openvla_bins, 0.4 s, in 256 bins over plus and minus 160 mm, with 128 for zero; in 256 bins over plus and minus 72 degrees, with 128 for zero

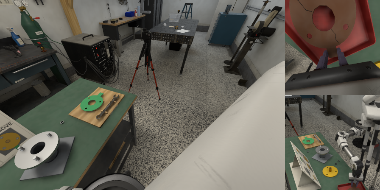R -583 598 123, 1 73 69, -61 -54 58, 29. Base. Camera 575, 0 -73 -68

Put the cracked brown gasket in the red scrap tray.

127 146 144 128 128 128 97 128 128 128
